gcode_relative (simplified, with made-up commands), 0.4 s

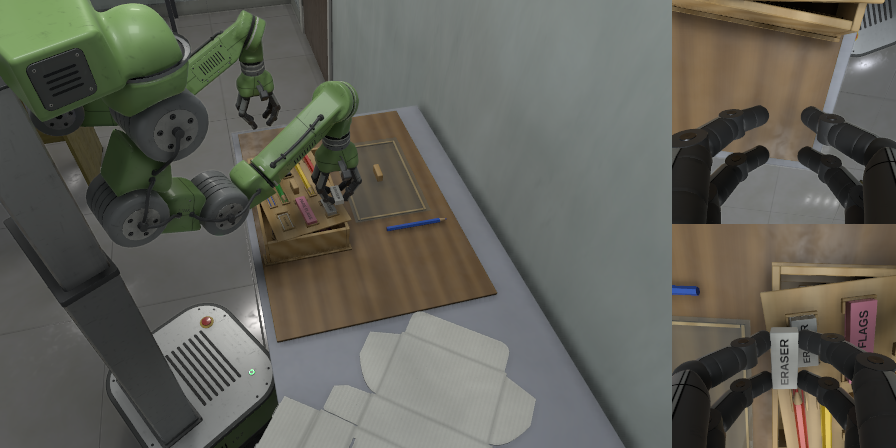R 427 -225 134, 0 -1 -100, -89 45 -1, 16, tips 19 -15 146, 18 17 147, -18 16 146, -18 -16 146. L 473 127 135, 0 0 -100, -93 37 0, 24, tips 19 20 147, 18 -20 147, -18 -20 147, -18 20 147. Base. Camera -159 -833 964, 46 48 -74, 72 -69 0

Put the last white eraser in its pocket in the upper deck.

T1 G91 G1 X-84.4 Y35.2 Z-1.5 A0.2 B-0.1 C4.1 S1.6
T2 G91 G1 X-0.3 Y0.1 Z0.1 A0.0 B0.0 C0.0 S24.0
